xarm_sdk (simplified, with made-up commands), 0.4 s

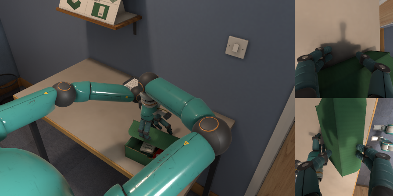R 541 -95 185, 12 0 -99, -99 -2 -12, 60, tips 0 -39 145, 12 38 147, -12 38 147. L 688 -81 48, 25 -45 -86, -24 -89 40, 59, tips 0 39 145, 12 -38 146, -12 -37 147. Base. Camera -71 -435 871, 68 40 -61, 52 -85 2
right.set_servo_cartesian([541.5, -95.0, 185.3, -172.9, 0.0, -89.1])
right.set_gripper_position(406)
right.move_thumb(0.0, -39.2, 145.1)
right.move_index(11.5, 38.4, 146.8)
right.move_middle(-11.5, 38.0, 146.8)
left.set_servo_cartesian([688.4, -80.7, 47.6, 155.0, -19.3, -6.5])
left.set_gripper_position(401)
left.move_thumb(0.0, 39.0, 145.3)
left.move_index(11.5, -37.7, 146.3)
left.move_middle(-11.5, -37.4, 146.8)
base.move(0.0, 0.0, 0.0)

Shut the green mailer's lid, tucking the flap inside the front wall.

right.set_servo_cartesian([541.7, -95.2, 184.3, -172.8, 0.0, -89.1])
right.set_gripper_position(405)
right.move_thumb(0.0, -39.3, 145.1)
right.move_index(11.5, 38.3, 146.9)
right.move_middle(-11.5, 37.8, 147.0)
left.set_servo_cartesian([677.3, -83.8, 47.3, 155.0, -19.3, -6.0])
left.set_gripper_position(402)
left.move_thumb(0.0, 38.9, 145.3)
left.move_index(11.5, -37.8, 146.4)
left.move_middle(-11.5, -37.0, 146.4)
base.move(0.0, -0.2, 0.0)
